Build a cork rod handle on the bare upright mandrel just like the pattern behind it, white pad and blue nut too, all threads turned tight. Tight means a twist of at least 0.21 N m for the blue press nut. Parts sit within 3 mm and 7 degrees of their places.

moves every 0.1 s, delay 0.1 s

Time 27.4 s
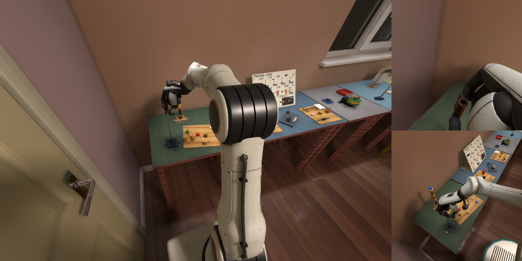C542 R458621419469594484446497584004t525547655i526581657m509564589r486560580l469560572e520539305

R501540499
R501539499
R501540499501501500500
R500539499
R501539499
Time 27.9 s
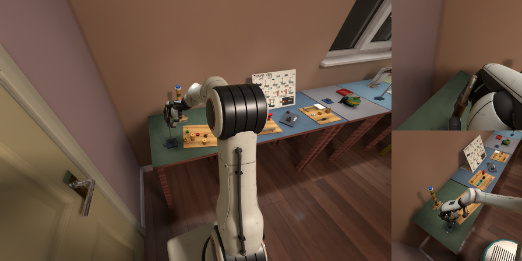C542 R459644419469594484447496585004t525547655i526581657m509564589r486560580l469560572e519542311

R501539500
R501538499
R501535499
R501529499
R500523499
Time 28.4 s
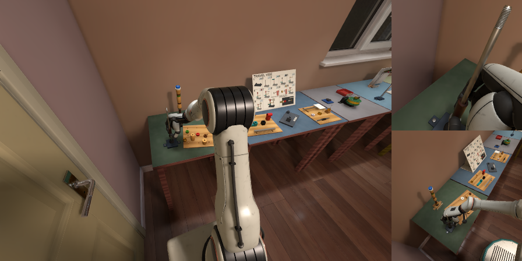C542 R459665418469594484447497585004t525547655i526581657m509564589r486560580l469560572e517548320

R500515499
R501509499
R501503500
hold
hold
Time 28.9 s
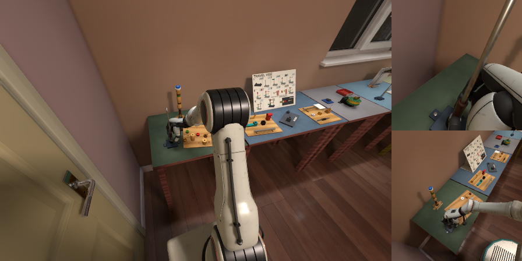C542 R459672419469594485447496585004t525547655i526581657m509564589r486560580l469560572e517550323

hold
Rt500503499i500497499
R500500499t501500500i500499500
R501500500t500499500i500501500
R502499500t500498500i500502500
R506498502500499500500i500502499
R511498504500498500500t500497499i500503499
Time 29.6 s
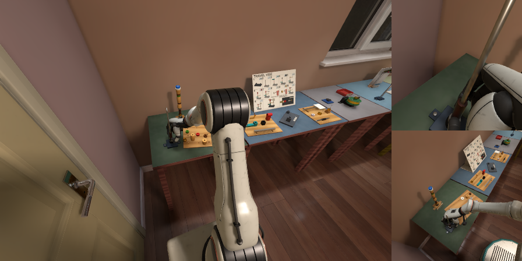C542 R459672419469594485447496585007t525545655i526583657m509564589r486560580l469560572e517551323

R518499507501496498500t499494500i499509500m500498506r500500504l501497503
R523500508502492496500t499496500m500497510r500498505l500498504
R525501507503489494500i499506500m500497511r500496506l501497508
R527503505503488493500t500501500m500500509r500498508l500500505
R526505502503489493500t500501500m500501506l501500503
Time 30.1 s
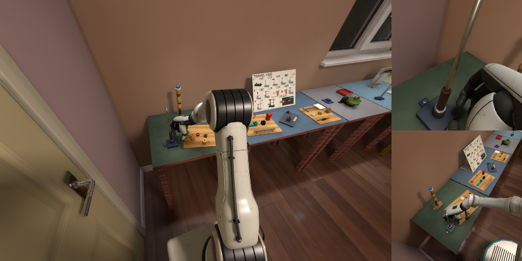C542 R469672423476596484437497578015t524540655i525592657m509561598r486558585l469557577e520553327

R525507500503490494500m500501504r500501505l501500502
R520506499502494496500r500500503l500500502
R514504499500497498500r500500503l500500502
R507501499l500500502
R502500499
